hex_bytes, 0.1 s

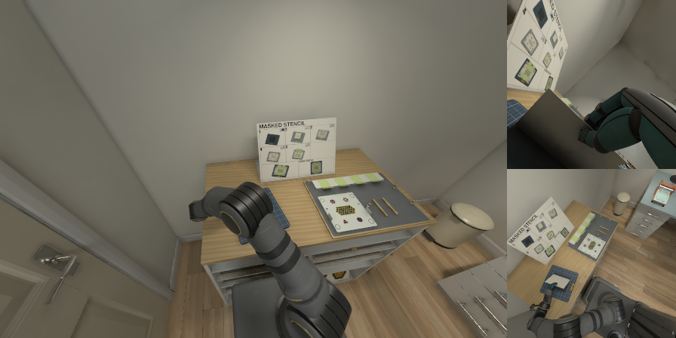R -2 573 420, 63 74 25, 70 -68 24, 0, tips 13 35 103, 18 44 105, 4 45 104. Base. Camera 659, 0 68 74, 100 0 0

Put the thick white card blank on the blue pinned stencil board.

7F476A8228798067EAFFF800800800800800800800800800800800800
